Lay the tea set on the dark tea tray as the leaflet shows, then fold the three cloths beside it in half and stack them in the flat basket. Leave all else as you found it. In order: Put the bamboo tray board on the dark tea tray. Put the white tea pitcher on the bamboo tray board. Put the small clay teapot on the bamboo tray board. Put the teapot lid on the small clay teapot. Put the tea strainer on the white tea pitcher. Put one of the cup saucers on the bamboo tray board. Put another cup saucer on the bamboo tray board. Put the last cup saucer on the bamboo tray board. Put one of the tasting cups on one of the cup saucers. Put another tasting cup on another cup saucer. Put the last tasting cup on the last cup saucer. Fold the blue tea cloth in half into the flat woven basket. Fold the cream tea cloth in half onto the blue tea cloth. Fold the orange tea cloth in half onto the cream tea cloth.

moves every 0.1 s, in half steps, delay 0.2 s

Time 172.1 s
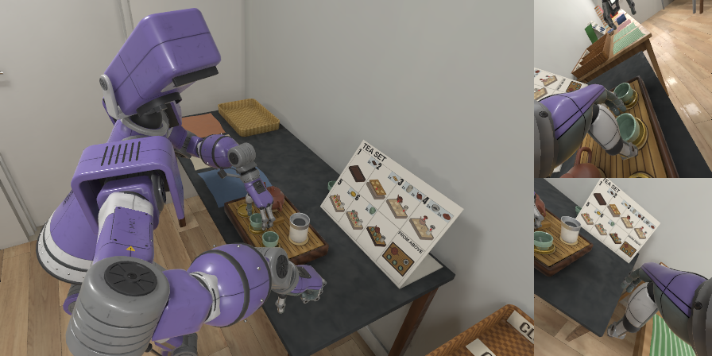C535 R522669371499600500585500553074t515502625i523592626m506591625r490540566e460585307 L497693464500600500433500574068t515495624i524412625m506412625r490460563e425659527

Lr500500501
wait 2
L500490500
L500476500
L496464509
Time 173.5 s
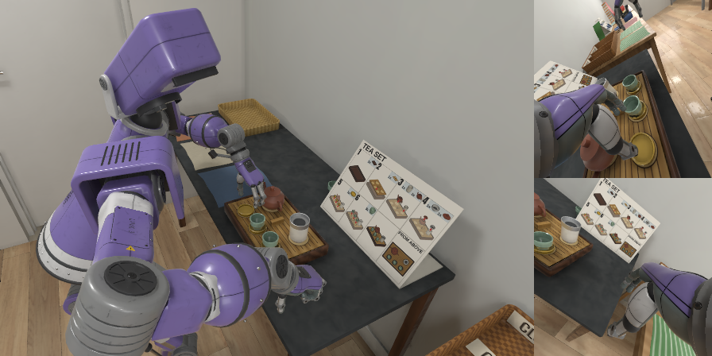C535 R522669371499600500585500553074t515502625i523592626m506591625r490540566e460585307 L487684484501600500427500569068t515495624i524412625m506412625r490460566e407636544

L475500548500494500500e476410520
L482502535e466486494
L482502535500496502500e452526481
L480500542500494502500
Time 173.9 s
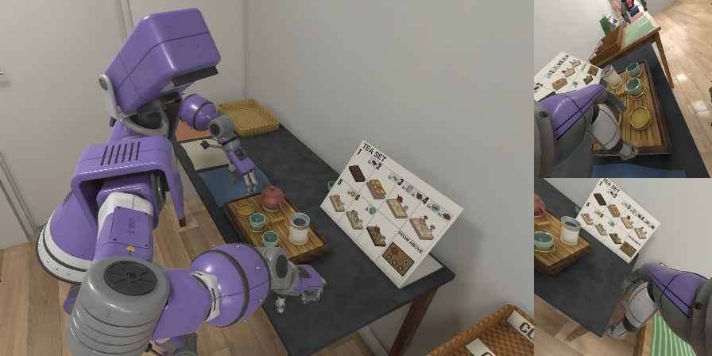C535 R522669371499600500585500553074t515502625i523592626m506591625r490540566e460585307 L480683497501600500424501564068t515495624i524412625m506412625r490460566e399619549

L480500561500488500500
L483502581500482500500
L502502582502478501500
L527502576502474501500
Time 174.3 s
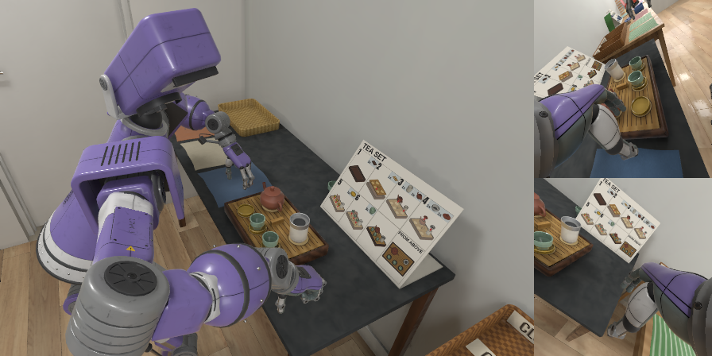C535 R522669371499600500585500553074t515502625i523592626m506591625r490540566e460585307 L477683506501600499420501560068t515495624i524412625m506412625r490460566e389624544

L553502563500470502500
L565502546500470500500
L562502532502474500500
L551502522502480500500
